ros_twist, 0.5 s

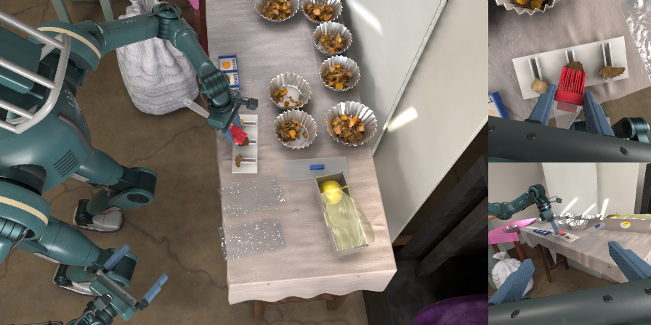R 340 -237 150, 46 89 -7, 89 -46 7, 110. L 473 208 52, 23 -6 -97, -27 -96 -1, 40. Base. Camera 620 -572 1471, -6 43 -90, 99 17 1

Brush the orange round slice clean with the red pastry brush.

right_twist: {linear: {x: 0.000, y: 0.000, z: 0.000}, angular: {x: 0.00, y: 0.00, z: 0.00}}
right_gripper: {position: 0.110}
left_twist: {linear: {x: -0.019, y: -0.002, z: -0.002}, angular: {x: 0.00, y: 0.00, z: 0.00}}
left_gripper: {position: 0.030}
cmd_vel: {linear: {x: 0.000, y: 0.000}, angular: {z: 0.000}}
